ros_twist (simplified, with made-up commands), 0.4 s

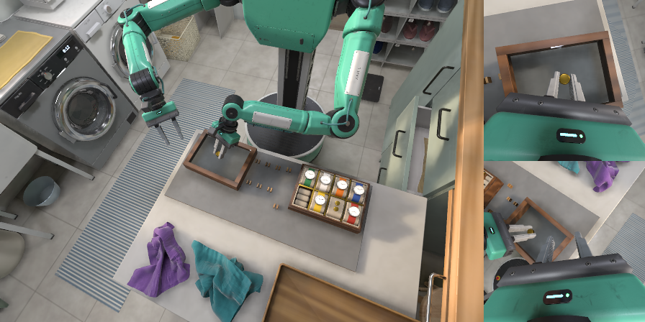R 666 -233 197, 43 45 -78, 72 -69 0, 43. L 620 -98 86, 50 -22 -84, -40 -92 0, 21. Camera 945 240 884, -36 -27 -89, -39 91 -12

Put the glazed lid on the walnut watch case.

right_twist: {linear: {x: 0.000, y: 0.000, z: 0.000}, angular: {x: 0.00, y: 0.00, z: 0.00}}
right_gripper: {position: 0.043}
left_twist: {linear: {x: 0.001, y: 0.096, z: 0.152}, angular: {x: 0.00, y: 0.00, z: 0.01}}
left_gripper: {position: 0.012}
